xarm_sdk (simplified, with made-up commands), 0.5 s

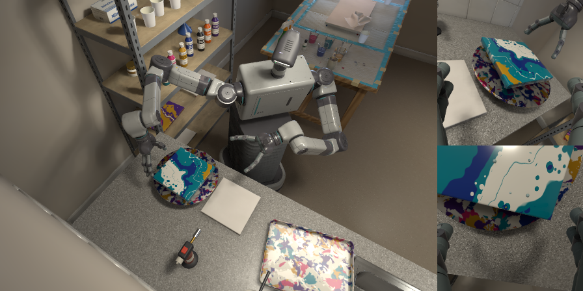R 344 -639 1060, 16 17 -97, 85 -52 4, 126, tips 0 -75 145, 12 74 146, -12 74 147. L 434 -286 1118, 7 -95 -29, -91 -18 38, 126, tips 0 75 145, 12 -74 147, -12 -74 147. Camera 1010 -521 2035, -57 14 -81, 24 97 0
right.set_servo_cartesian([343.8, -638.8, 1059.8, 177.4, -13.3, 59.4])
right.set_gripper_position(850)
right.move_thumb(0.0, -74.8, 145.3)
right.move_index(11.5, 73.7, 146.4)
right.move_middle(-11.5, 73.7, 146.7)
left.set_servo_cartesian([434.5, -286.4, 1118.5, 127.2, -61.4, -29.7])
left.set_gripper_position(850)
left.move_thumb(0.0, 75.1, 145.4)
left.move_index(11.5, -74.1, 146.5)
left.move_middle(-11.5, -74.1, 146.5)

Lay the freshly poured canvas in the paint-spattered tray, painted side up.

right.set_servo_cartesian([321.3, -627.2, 1057.1, 180.1, -20.4, 47.1])
right.move_thumb(0.0, -75.0, 145.2)
right.move_index(11.5, 73.1, 146.8)
right.move_middle(-11.5, 73.6, 146.8)
left.set_servo_cartesian([433.3, -407.5, 1103.7, 117.7, -55.5, -25.5])
